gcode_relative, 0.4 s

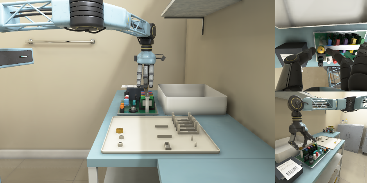R 732 370 116, 0 0 -100, 3 -100 0, 32, tips 0 -29 176, 30 122 159, 0 26 178, -30 125 157. Camera 830 -856 321, -12 97 -20, 99 12 0

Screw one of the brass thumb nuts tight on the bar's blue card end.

G91 G1 X-0.6 Y0.3 Z-0.4 A0.2 B-0.1 C5.1 S31.0
